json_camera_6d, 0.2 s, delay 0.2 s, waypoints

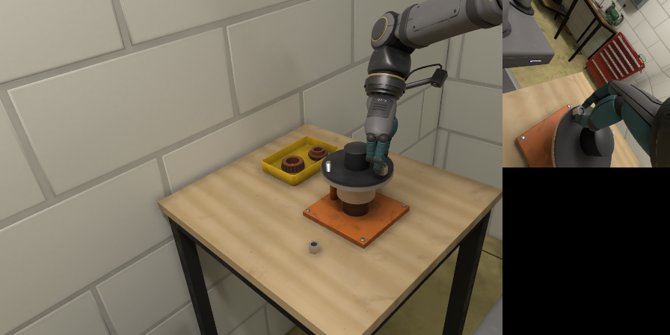R 218 -4 689, 12 85 52, -51 50 -70, 4, tips 12 28 104, 14 52 105, 5 38 53. Base. Camera 504, -12 -85 -51
{"arm": {"position": [0.218, -0.004, 0.689], "rotation": [0.850, 0.179, -0.496, -0.513, 0.499, -0.699], "gripper": 0.004, "thumb": [0.012, 0.028, 0.104], "index": [0.014, 0.052, 0.105], "middle": [0.005, 0.038, 0.053]}, "base": [0.000, 0.000, 0.000]}

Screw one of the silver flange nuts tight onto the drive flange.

{"arm": {"position": [0.220, -0.003, 0.689], "rotation": [-0.028, 0.517, -0.855, -0.993, 0.086, 0.085], "gripper": 0.000, "thumb": [0.015, 0.044, 0.098], "index": [0.016, 0.036, 0.099], "middle": [0.005, 0.038, 0.053]}, "base": [0.000, 0.000, 0.000]}
